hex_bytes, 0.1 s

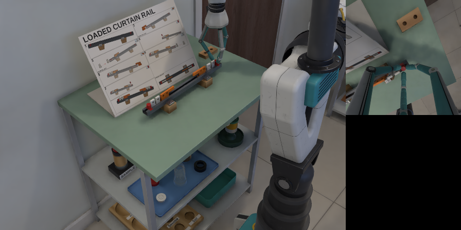R 136 789 1228, 3 100 -1, 97 -3 -25, 15, tips 0 -14 198, 12 8 199, -12 8 200. Camera 864, -3 66 75, 100 4 0

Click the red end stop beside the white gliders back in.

8008077D6800800800D84800800800800800800800800800
